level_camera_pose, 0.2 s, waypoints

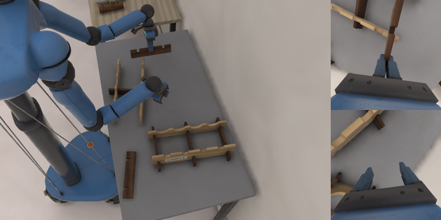R 10 1235 894, 19 90 38, 41 -43 80, 74. L -62 1210 1209, 6 97 -25, -22 26 94, 11. Base. Camera 1383, 2 84 54, 100 -2 0
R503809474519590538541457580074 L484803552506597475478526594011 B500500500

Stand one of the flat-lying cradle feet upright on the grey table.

R503812466519594528552466578075 L483803562503599490470511595000
